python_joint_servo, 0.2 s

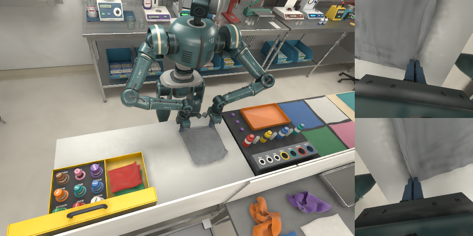R joints 54 34 -91 114 50 -83 -7, 334 -96 29, 7 -1 -100, 100 0 7, 2. L joints 64 35 -103 114 54 -76 -3, 336 105 29, 7 1 -100, -100 1 -7, 3. Torso joints 490. Base. Camera 931 -417 961, -57 27 -77, 27 95 13
right.servo_j([0.936, 0.596, -1.596, 1.989, 0.864, -1.444, -0.117])
right.gripper.move(0.002)
left.servo_j([1.109, 0.603, -1.789, 1.993, 0.936, -1.323, -0.056])
left.gripper.move(0.003)
torso.move(0.490)
base.move(0.000, 0.000, 0.000)

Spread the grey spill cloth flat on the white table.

right.servo_j([0.919, 0.591, -1.606, 1.965, 0.910, -1.434, -0.132])
left.servo_j([1.085, 0.601, -1.793, 1.970, 0.983, -1.308, -0.083])
left.gripper.move(0.000)
